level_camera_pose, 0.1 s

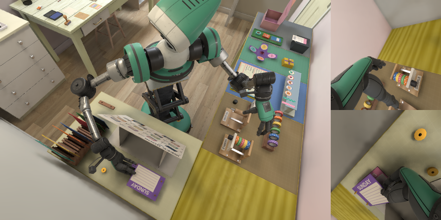R -114 884 135, 90 25 -37, -29 95 -7, 0, tips 17 42 123, 21 54 126, 6 52 125, -13 49 121, -28 49 110. L 446 684 331, 0 100 0, -39 0 92, 96, tips 15 12 123, 21 -106 124, 4 -106 125, -13 -107 122, -28 -104 102. Base. Camera 1739, 5 87 49, 100 -5 0
R471721284590525463471595493000t500500500i500500500m500500500r500500500l500500500 L611671333500600500461500592096t500500500i500500500m500500500r500500500l500500500 B500500500

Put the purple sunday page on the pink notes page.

R471721284589526463470595493000t500528485i498479489m499493496r501496499
